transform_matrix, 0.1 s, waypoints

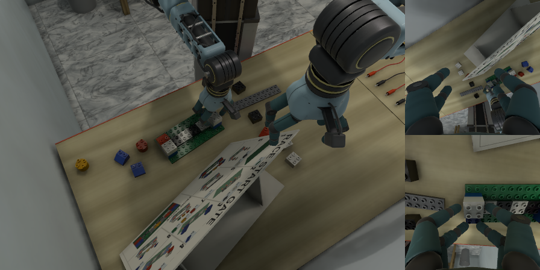R 234 -67 42, -10 -8 -99, 56 -83 1, 40, tips 18 -26 130, 19 30 131, -19 14 127, -19 -15 127. L 463 61 330, 0 0 -100, -2 -100 0, 76, tips 19 45 131, 19 -47 131, -19 -47 131, -19 47 131. Base. Camera 715 -125 792, -48 3 -88, 6 100 0
right matrix: 0.822 0.561 -0.098 0.234 0.556 -0.827 -0.080 -0.067 -0.126 0.012 -0.992 0.042; gripper: 0.040; thumb: 0.018 -0.026 0.130; index: 0.019 0.030 0.131; middle: -0.019 0.014 0.127; ring: -0.019 -0.015 0.127
left matrix: 1.000 -0.016 -0.003 0.463 -0.016 -1.000 0.001 0.061 -0.003 -0.001 -1.000 0.330; gripper: 0.076; thumb: 0.019 0.045 0.131; index: 0.019 -0.047 0.131; middle: -0.019 -0.047 0.131; ring: -0.019 0.047 0.131
base: 0.000 0.000 0.000

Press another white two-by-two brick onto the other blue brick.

right matrix: 0.825 0.555 -0.105 0.233 0.547 -0.832 -0.093 -0.067 -0.139 0.020 -0.990 0.044; gripper: 0.051; thumb: 0.018 -0.033 0.131; index: 0.019 0.034 0.131; middle: -0.019 0.031 0.131; ring: -0.019 -0.031 0.131
left matrix: 1.000 0.000 -0.001 0.462 0.000 -1.000 0.001 0.061 -0.001 -0.001 -1.000 0.331; gripper: 0.055; thumb: 0.019 0.033 0.131; index: 0.019 -0.036 0.131; middle: -0.019 -0.036 0.131; ring: -0.019 0.036 0.131
